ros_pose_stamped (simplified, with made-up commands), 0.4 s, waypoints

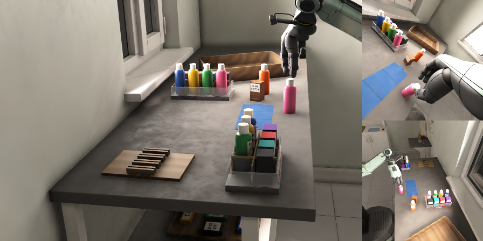R 430 -91 141, 0 0 -100, 15 -99 0, 30, tips 19 32 148, 30 81 150, 8 81 150, -13 48 79. Base. Camera 513 1310 482, 18 -92 -34, -98 -17 -6
pose: {position: {x: 0.4299, y: -0.0913, z: 0.1415}, orientation: {x: -0.997, y: -0.077, z: -0.001, w: 0.000}}
gripper: {position: 0.0301}
thumb: {thumb_x: 0.0191, thumb_y: 0.0315, thumb_z: 0.1483}
index: {index_x: 0.0303, index_y: 0.0806, index_z: 0.1498}
middle: {middle_x: 0.0081, middle_y: 0.0808, middle_z: 0.1499}
ring: {ring_x: -0.0133, ring_y: 0.0484, ring_z: 0.0794}
base: {forward: 0.0000, left: 0.0000, turn_left: 0.000}

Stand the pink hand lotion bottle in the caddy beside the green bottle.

pose: {position: {x: 0.4310, y: -0.0913, z: 0.1126}, orientation: {x: -0.997, y: -0.073, z: 0.000, w: 0.000}}
thumb: {thumb_x: 0.0194, thumb_y: 0.0319, thumb_z: 0.1483}
middle: {middle_x: 0.0081, middle_y: 0.0802, middle_z: 0.1493}
ring: {ring_x: -0.0132, ring_y: 0.0489, ring_z: 0.0788}
base: {forward: -0.0001, left: 0.0000, turn_left: 0.000}
